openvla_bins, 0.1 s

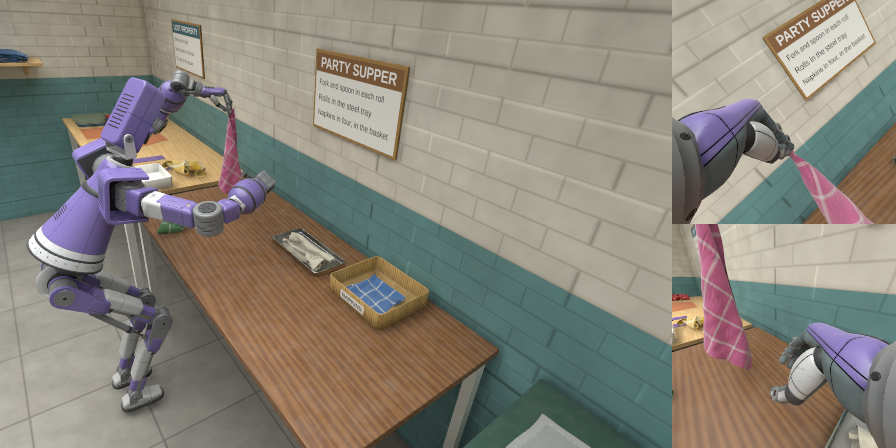R -346 -130 1778, -52 51 69, 39 -58 72, 40, tips 15 19 124, 21 74 126, 4 75 125, -12 74 122. L -472 -494 1804, 41 72 55, -86 51 -2, 0, tips 14 -48 123, 23 -51 126, 3 -47 125, -13 -47 121. Base. Camera 937, 7 -88 -46

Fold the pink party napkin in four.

128 128 128 128 128 128 107 128 128 128 128 128 128 128 128 128 128 128 128 128 128 128 128 128 128 0 128 128 128 128 128 128 128 128 128 128 128 128 126 124 127
